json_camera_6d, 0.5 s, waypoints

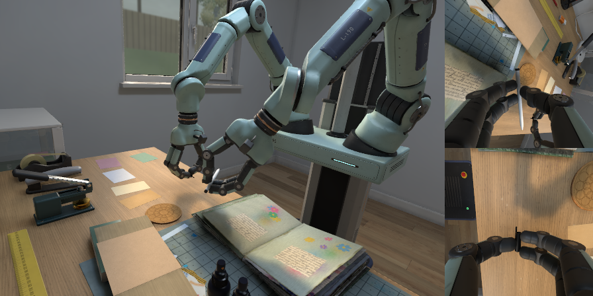R -115 89 831, -5 95 30, -77 16 -62, 5, tips 0 -15 158, 15 12 160, -15 12 160. L -22 79 606, -62 70 35, -75 -66 -2, 1, tips 0 12 176, 15 -11 177, -15 -11 178. Camera 382, 8 -95 -30
{"right": {"position": [-0.115, 0.089, 0.831], "rotation": [0.642, 0.260, -0.722, -0.766, 0.162, -0.623], "gripper": 0.005, "thumb": [0.000, -0.015, 0.158], "index": [0.015, 0.012, 0.160], "middle": [-0.015, 0.012, 0.160]}, "left": {"position": [-0.022, 0.079, 0.606], "rotation": [-0.216, 0.279, -0.936, -0.752, -0.659, -0.023], "gripper": 0.001, "thumb": [0.000, 0.012, 0.176], "index": [0.015, -0.011, 0.177], "middle": [-0.015, -0.011, 0.178]}}

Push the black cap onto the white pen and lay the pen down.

{"right": {"position": [-0.062, 0.066, 0.796], "rotation": [0.313, 0.164, -0.936, -0.925, 0.277, -0.261], "gripper": 0.000, "thumb": [0.000, -0.008, 0.155], "index": [0.015, 0.007, 0.158], "middle": [-0.015, 0.006, 0.158]}, "left": {"position": [-0.022, 0.079, 0.606], "rotation": [-0.230, 0.271, -0.935, -0.748, -0.664, -0.009], "gripper": 0.000, "thumb": [0.000, -0.011, 0.163], "index": [0.015, 0.007, 0.169], "middle": [-0.015, 0.010, 0.168]}}
